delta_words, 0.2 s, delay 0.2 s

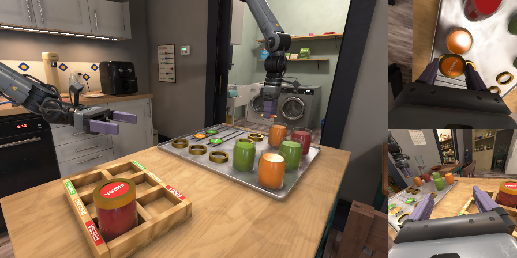R -197 157 546, 98 10 -18, -18 0 -98, 94. L 332 192 849, 0 100 0, -58 0 -82, 63. Base. Camera 330, 0 30 95, 100 -1 0

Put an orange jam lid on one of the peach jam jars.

R right 0 L right 32 up 6 near 35 ccw 26 close 9
